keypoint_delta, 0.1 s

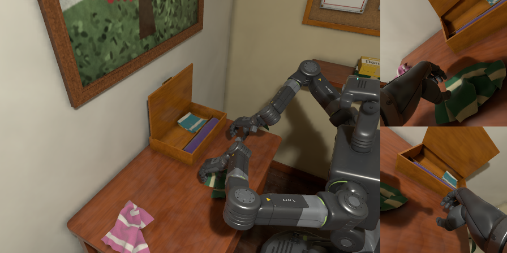R 235 887 1039, -10 99 8, -79 -13 60, 33, tips 15 23 124, 21 71 125, 4 71 125, -12 71 121, -28 73 109. L 99 937 826, 1 100 0, 95 0 -32, 32, tips 15 -23 124, 21 -70 125, 4 -70 125, -12 -70 122, -28 -73 110. Camera 982, 0 62 78, 100 0 0

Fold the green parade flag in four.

R497500504505498502505502487t500500500i500500500m500500500l500500500 L499503500505500499496500502t500500500i500500500m500500500r500500500l500500500
